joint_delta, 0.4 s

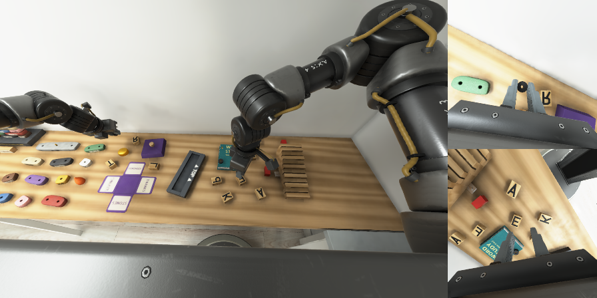R joints 107 6 -106 123 -70 7 144, 382 -54 931, 0 0 -100, -89 46 0, 34. L joints 100 64 -121 92 -44 -17 -51, 600 537 874, 50 13 -85, 25 -97 0, 20. Torso joints 707. Base. Camera 124 3 1395, 60 2 -80, 3 -100 0

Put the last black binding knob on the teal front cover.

L544484509645430451576490 B500500500
